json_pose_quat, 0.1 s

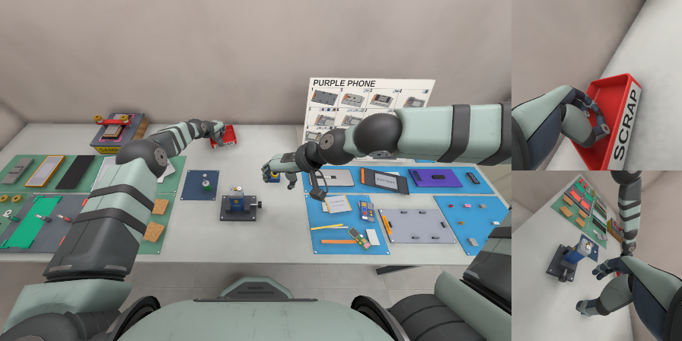R 401 -63 171, -1 0 -100, 43 90 0, 52, tips 12 7 105, 20 71 106, 5 71 105, -8 34 55. L 737 151 3, 17 -6 -98, -93 34 -18, 2, tips 15 -28 90, 16 -48 91, 5 -38 54, -8 -35 48. Base. Head 0 55. Camera 128 0 622, 57 0 -82, 0 -100 0
{"right": {"position": [0.401, -0.063, 0.171], "rotation": [0.005, -0.220, -0.975, -0.001], "gripper": 0.052, "thumb": [0.012, 0.007, 0.105], "index": [0.020, 0.071, 0.106], "middle": [0.005, 0.071, 0.105], "ring": [-0.008, 0.034, 0.055]}, "left": {"position": [0.737, 0.151, 0.003], "rotation": [0.049, -0.572, 0.816, -0.075], "gripper": 0.002, "thumb": [0.015, -0.028, 0.090], "index": [0.016, -0.048, 0.091], "middle": [0.005, -0.038, 0.054], "ring": [-0.008, -0.035, 0.048]}, "base": [0.000, 0.000, 0.000], "head": [-0.001, 0.961]}

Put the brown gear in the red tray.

{"right": {"index": [0.019, 0.071, 0.106], "ring": [-0.008, 0.033, 0.056]}, "left": {"position": [0.737, 0.151, 0.004], "thumb": [0.015, -0.027, 0.090], "index": [0.016, -0.049, 0.091], "ring": [-0.008, -0.036, 0.048]}, "head": [0.001, 0.960]}
